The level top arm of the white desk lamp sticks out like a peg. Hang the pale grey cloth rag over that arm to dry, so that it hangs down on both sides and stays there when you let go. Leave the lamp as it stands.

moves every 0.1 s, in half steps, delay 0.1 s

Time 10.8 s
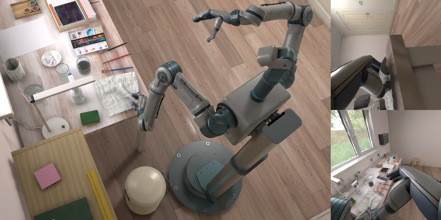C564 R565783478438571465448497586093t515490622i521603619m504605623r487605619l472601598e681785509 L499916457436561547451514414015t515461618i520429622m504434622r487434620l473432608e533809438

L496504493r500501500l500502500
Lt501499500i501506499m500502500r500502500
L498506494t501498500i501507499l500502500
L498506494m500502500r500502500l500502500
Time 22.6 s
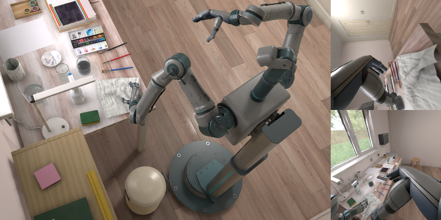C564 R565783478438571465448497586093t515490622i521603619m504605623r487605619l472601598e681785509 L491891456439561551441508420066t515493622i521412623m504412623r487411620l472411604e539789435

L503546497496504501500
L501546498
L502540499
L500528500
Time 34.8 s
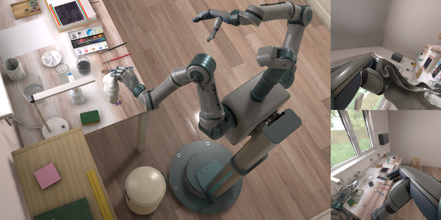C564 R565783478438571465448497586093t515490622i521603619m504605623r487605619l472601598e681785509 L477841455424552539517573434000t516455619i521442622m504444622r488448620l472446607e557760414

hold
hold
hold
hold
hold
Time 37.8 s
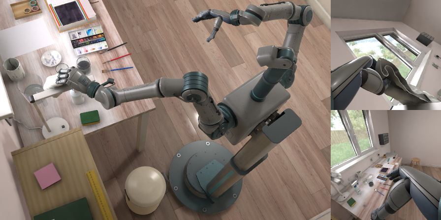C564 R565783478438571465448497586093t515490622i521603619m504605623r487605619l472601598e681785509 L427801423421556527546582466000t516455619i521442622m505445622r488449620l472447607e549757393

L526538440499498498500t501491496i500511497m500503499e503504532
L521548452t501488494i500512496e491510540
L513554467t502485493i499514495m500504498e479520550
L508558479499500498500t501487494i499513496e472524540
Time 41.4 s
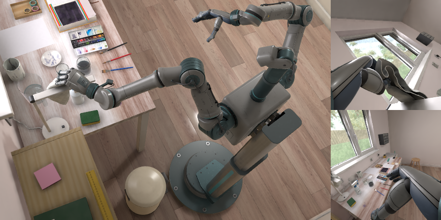C564 R565783478438571465448497586093t515490622i521603619m504605623r487605619l472601598e681785509 L424804427421555527545582466000t516455620i522443622m504445622r488449620l472447607e548762410

L485518534
L490516522
L500508500
L510498478
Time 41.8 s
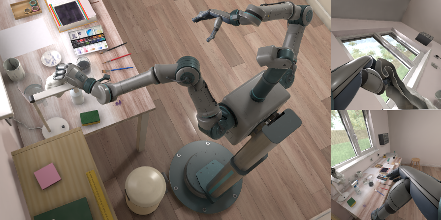C564 R565783478438571465448497586093t515490622i521603619m504605623r487605619l472601598e681785509 L421808434421555527545582466000t516455619i522442622m504445622r488449620l472447607e545766414

L518492461499500498500
L522492454
L523500451501500496500
L522510454
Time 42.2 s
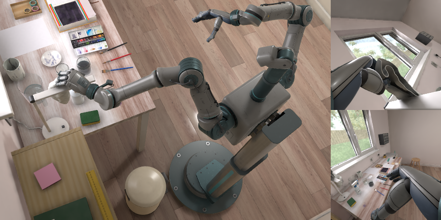C564 R565783478438571465448497586093t515490622i521603619m504605623r487605619l472601598e681785509 L425807425421556527546582466000t516455619i522442622m504445622r488449620l472447607e548763411

L520520456499500496500
L519528459
L514536464499500498500
L512540471499500498500
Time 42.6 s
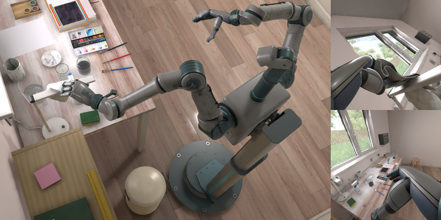C564 R565783478438571465448497586093t515490622i521603619m504605623r487605619l472601598e681785509 L430812416423558527548581466000t516455619i522442622m504445622r488449620l472447607e548761407

L508544479499500496500
L506544486
L504542493
L501540498499500498500
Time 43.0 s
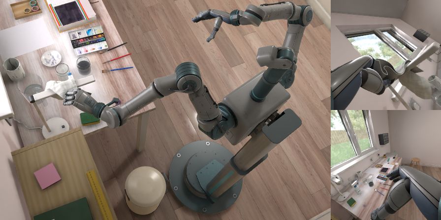C564 R565783478438571465448497586093t515490622i521603619m504605623r487605619l472601598e681785509 L432821411424559526549580465000t516455619i522442622m504445622r488449620l472447607e545762406

L498534501
L499528502499500498500
hold
L500504500
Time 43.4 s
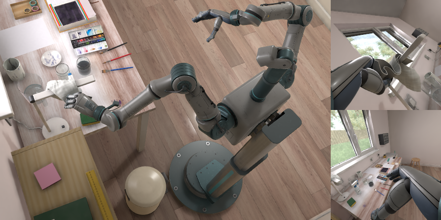C564 R565783478438571465448497586093t515490622i521603619m504605623r487605619l472601598e681785509 L432828412424560526550579465000t516455619i522442622m504445622r488449620l472447607e541765406

hold
hold
hold
hold
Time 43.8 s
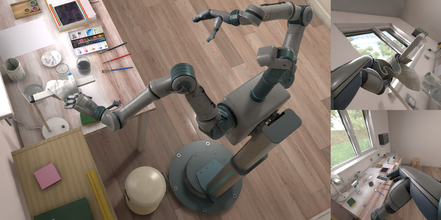C564 R565783478438571465448497586093t515490622i521603619m504605623r487605619l472601598e681785509 L432828411424560526550579465000t516455619i522442622m504445622r488449620l472447607e541765406

L502502499t500494498i499508498m500501500r500499500l500499500
L504504499t499510503i500494501m500487503r499486504l497489502
L503506497t498536506i501473502m500465504r499468504l495468499
L503508497t499552503i500460499m500453501r499457502l499458494
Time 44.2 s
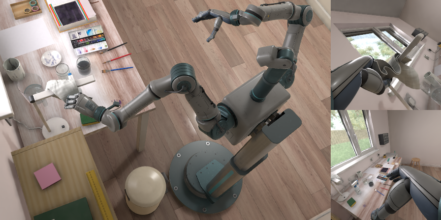C564 R565783478438571465448497586093t515490622i521603619m504605623r487605619l472601598e681785509 L432829411424560526550579465003t516458621i521440622m504439624r487443622l471442608e541765406

L505508496t500550499m500463498r501461497l502466492
L505506496t501530495i499476495r501474495
L503504497t500511497m500493498r501486496l503492496
L505506496t500501499l501494497
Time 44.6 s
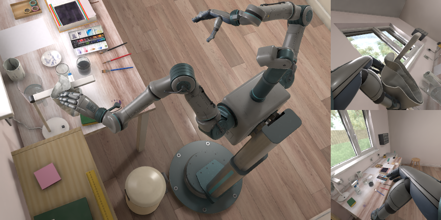C564 R565783478438571465448497586093t515490622i521603619m504605623r487605619l472601598e681785509 L433830411424560526550579465093t515510622i521400620m504397623r487398620l471403601e540765406

L512506490
L520506484
L527504477
L530504474
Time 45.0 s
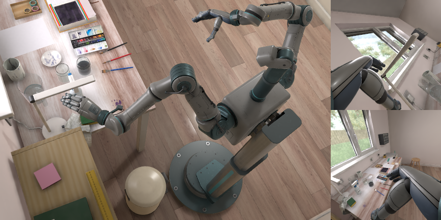C564 R565783478438571465448497586093t515490622i521603619m504605623r487605619l472601598e681785509 L436831408424560526551579465093t515510622i521396619m504395623r487394619l472398598e541765406

L536504473
L540502467
L550500458e518490497
L557496452e517496516
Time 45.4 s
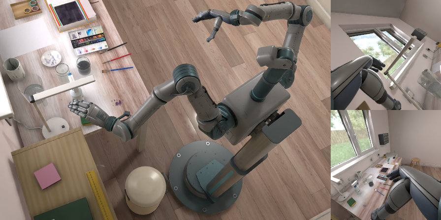C564 R565783478438571465448497586093t515490622i521603619m504605623r487605619l472601598e681785509 L444832401424560526550579465093t515510622i521396619m504395623r487394619l472398598e543763404

L555494454e515494514
L547494461
L536498468e508494498
L525500478e502502508
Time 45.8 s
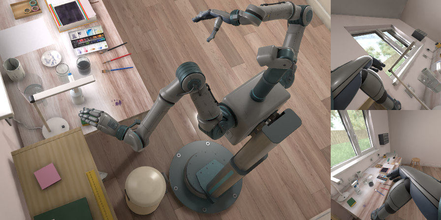C564 R565783478438571465448497586093t515490622i521603619m504605623r487605619l472601598e681785509 L456831391424560526550579465093t515510622i521396619m504395623r487394619l472398598e547761405

L510500491
hold
hold
L500500500
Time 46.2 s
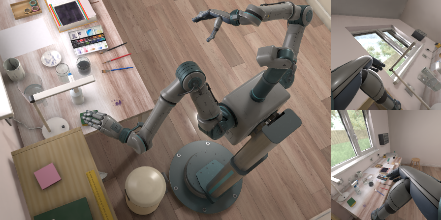C564 R565783478438571465448497586093t515490622i521603619m504605623r487605619l472601598e681785509 L458831390424560526551579465093t515510622i521396619m504395623r487394619l472398598e547761406

L502498499498500501500t500496500i500504501m500504500r500504500l500503502
L510484499489504503500t500491502m500502500
L518470499481506506500t500494500m500504500r500504500
L525458499475508507500t500495500i500506502m500504500r500505500l500503502
L529452500469510509500t500492499i500507502m500510500r500510500l500508504
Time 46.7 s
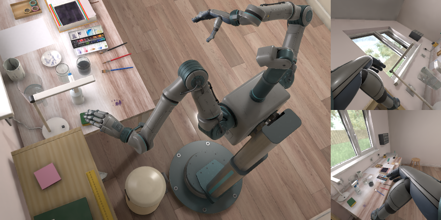C564 R565783478438571465448497586093t515490622i521603619m504605623r487605619l472601598e681785509 L460828389424560523548577458090t515504623i521400620m504398623r488398619l472401600e550760408

L530452497467512510500t500491500m500511500r500511500l500509504
L529452498470512511500t500491500i500509502m500511500r500511500l500510504
L524458497474510510500t500497500i500509501m500504500r500504500l500504502
L518468499479506506500t500498500m500505500r500504500l500503501e524504524
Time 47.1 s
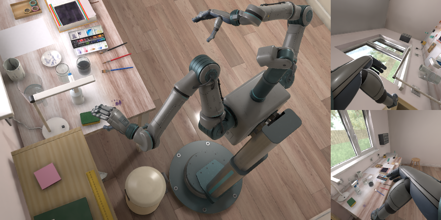C564 R565783478438571465448497586093t515490622i521603619m504605623r487605619l472601598e681785509 L466817388420559516538568437072t515495622i521408622m504409623r488410620l472410604e561758412

L510482499489504503500r500503500e509508522
Lt499498500e500504508
Lt499497500l500501500
Lt500497500i500502501m500502500
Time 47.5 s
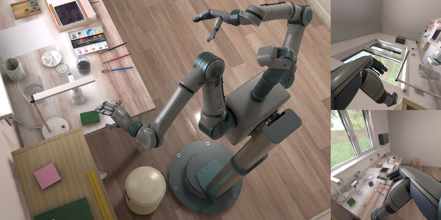C564 R565783478438571465448497586093t515490622i521603619m504605623r487605619l472601598e681785509 L469812388419557512533562429063t515493622i521415623m504414623r488414620l472413605e564759416

Lt500492499i500505500m500503499
Lt500499500i500499500m500501500
R501502502 Li500498500m500499500
R500506500 L500506500
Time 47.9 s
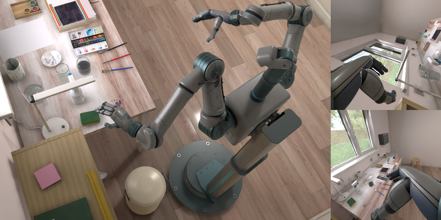C564 R565783478438571465448497586093t515490622i521603619m504605623r487605619l472601598e681785509 L469812388419557513533563429055t515487622i521418623m504416623r488415620l472414605e564759416

R500512500e500512500 L500514500m500499500e502512499
R500520500e500522500 L500520500e502522501
R500526500e498526501 L500524500e503528503
R500530500e498530501 L500530500e501532502
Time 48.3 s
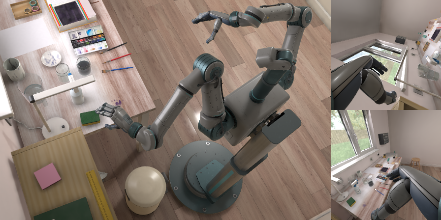C564 R565786478438571465448497586093t515490622i521603619m504605623r487605619l472601598e681788509 L469815388419557513533563430060t515490622i521415623m504415623r488415620l472414605e564761416

R500538500e500538500 L500538500e501538502
R500542500e500540500 L500542500e500540500
R500548500e502544501 L500548500e498540499
R500550500e502544501 L500550500e495540497
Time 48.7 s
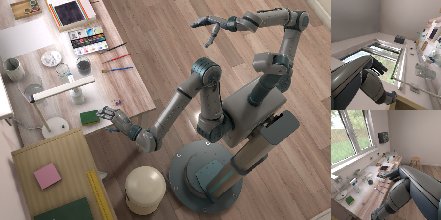C564 R565794478438571465448497586093t515490622i521603619m504605623r487605619l472601598e681796509 L469823388419557513533563429060t515490622i521415623m504415623r488415620l472414605e564769416

R500546500e500542500 L500546500e499542498
R500542500e500542500 L500542500e502542501
R500542500e500542500 L500542500e501542502
R500542500e500542500 L500542500e501542502
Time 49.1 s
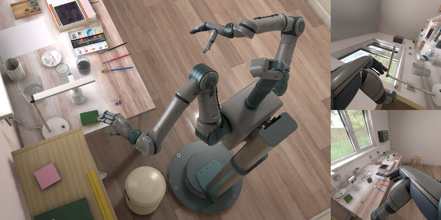C564 R565804478438571465448497586093t515490622i521603619m504605623r487605619l472601598e681806509 L469834388419557513533563430060t515490622i521415623m504415623r488415620l472414605e563778415

R500542500e500542500 L498542501e502542501
R500542500e500542500 L500542500e502542501
R500542500e500542500 L500542500e501542502
R500544500e500542500 L500542500e500542500
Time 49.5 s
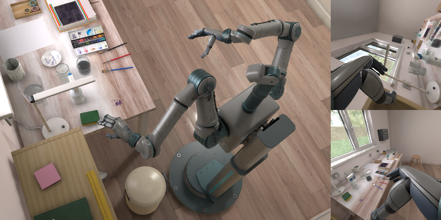C564 R565814478438571465448497586093t515490622i521603619m504605623r487605619l472601598e681815509 L469843388419557513533563430060t515490622i521415623m504415623r488415620l472414605e563788415

R500542500e498542501 L500542500e502542501
R500540500e498542501 L500542500e502542501
R500540500e498542501 L500540500e502542501
R500544500e500542500 L500542500e500542500
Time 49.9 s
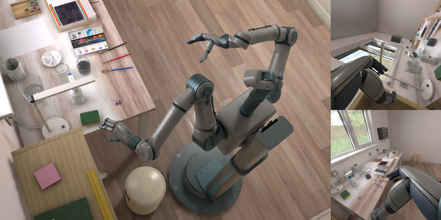C564 R565823478438571465448497586093t515490622i521603619m504605623r487605619l472601598e681824509 L469853388419557513533563430060t515490622i521415623m504415623r488415620l472414605e563797415

R500542500e500540500 L500542500e501542502
R500542500e500542500 L500544500e500542500
R500542500e500542500 L500542500e502542501
R500544500e500542500 L500542500e500542500
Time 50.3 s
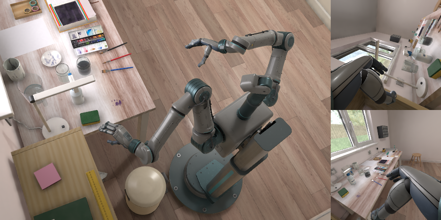C564 R565833478438571465448497586093t515490622i521603619m504605623r487605619l472601598e681834509 L469862388419557513533563429060t515490622i521415623m504415623r488415620l472414605e563806415

R500540500e500542500 L500540500e501540502
R500538500e500540500 L500540500e501540502
R500538500e500540500 L500540500e502540501
R500542500e500542500 L500542500e500540500
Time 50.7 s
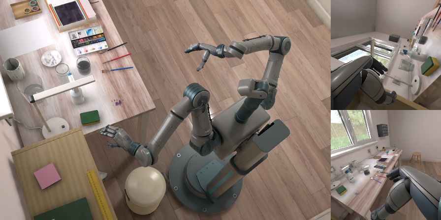C564 R565842478438571465448497586093t515490622i521603619m504605623r487605619l472601598e681843509 L469871388419557513533563430060t515490622i521415623m504415623r488415620l472414605e563816415

R500542500e500542500 L500540500e501542502
R500542500e500542500 L500542500e501542502
R500542500e500542500 L500542500e500540500
R500542500e500542500 L500542500e500540500
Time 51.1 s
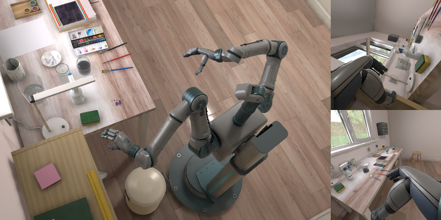C564 R565851478438571465448497586093t515490622i521603619m504605623r487605619l472601598e681852509 L469880388419557513533563429060t515490622i521415623m504415623r488415620l472414605e563825415

R500542500e500542500 L500542500e500542500
R500540500e500540500 L500540500e502542501
R500542500e500542500 L500542500e500542500
R500540500e500540500 L500540500e502540501
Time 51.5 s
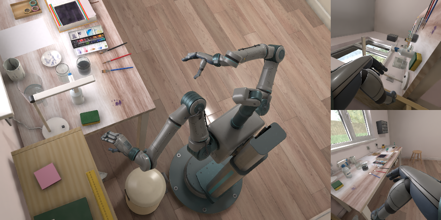C564 R565860478438571465448497586093t515490622i521603619m504605623r487605619l472601598e681861509 L469890388419557513533563430060t515490622i521415623m504415623r488415620l472414605e563834415

R500540500e500540500 L500540500e502540501
R500542500e500542500 L500542500e500542500
R500542500e500542500 L500542500e500542500
R500542500e500542500 L500542500e501542502
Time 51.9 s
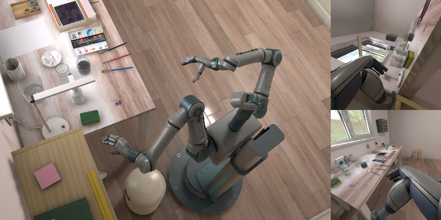C564 R565869478438571465448497586093t515490622i521603619m504605623r487605619l472601598e681870509 L469899388419557513533563430060t515490622i521415623m504415623r488415620l472414605e563843415

R500542500e500542500 L500542500e501542502
R500538500e500540500 L500538500e502540501
R500534500e498538499 L500534500e505540503
R500526500e498534499 L500526500e507538504
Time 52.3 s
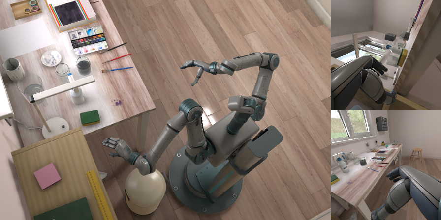C564 R565878478438571465448497586093t515490622i521603619m504605623r487605619l472601598e681880509 L469908388419557513533563430060t515490622i521415623m504415623r488415620l472414605e563852415

R500520500e498524499 L500520500e505528503
R500512500e500514500 L500514500e500514500
R500508500
hold
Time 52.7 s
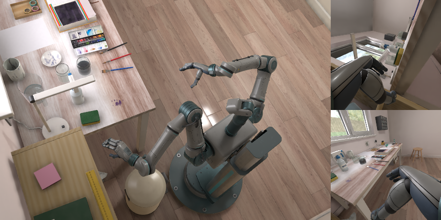C564 R565883478438571465448497586093t515490622i521603619m504605623r487605619l472601598e681885508 L469912388419557513533563429060t515490622i521415623m504415623r488415620l472414605e564858416

hold
hold
R500504500 L500504500
R500510500e500510500 L500512500e500510500
R500520500e500520500 L500522500e501522502
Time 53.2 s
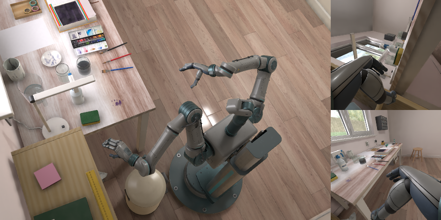C564 R565883478438571465448497586093t515490622i521603619m504605623r487605619l472601598e681885509 L469912388419557513533563429060t515490622i521415623m504415623r488415620l472414605e564858416

R500530500e500530500 L500530500e502532501
R500538500e500538500 L500536500e502538499
R500546500e500544500 L500544500e498542499
R500552500e502546501 L500554500e493542498
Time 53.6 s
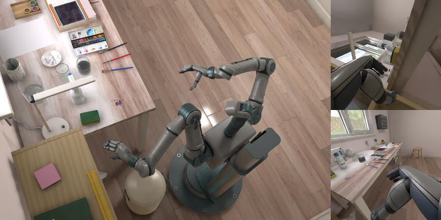C564 R565890478438571465448497586093t515490622i521603619m504605623r487605619l472601598e681892509 L469919388419557513533563430060t515490622i521415623m504415623r488415620l472414605e564865416

R500550500e502544501 L500552500e495540497
R500544500e500542500 L500544500e499542498
R500540500e500542500 L500540500e502542501
R500540500e500542500 L500540500e501542502
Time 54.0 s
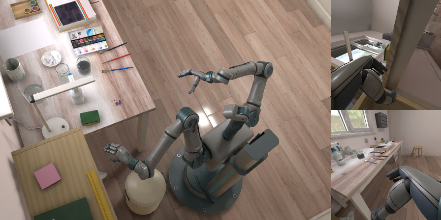C564 R565900478438571465448497586093t515490622i521603619m504605623r487605619l472601598e681902509 L469930388419557513533563430060t515490622i521415623m504415623r488415620l472414605e563874415

R500542500e500542500 L500542500e500542500
R500544500e500542500 L500542500e500542500
R500542500e500542500 L500540500e501542502
R500540500e500540500 L500540500e500540500
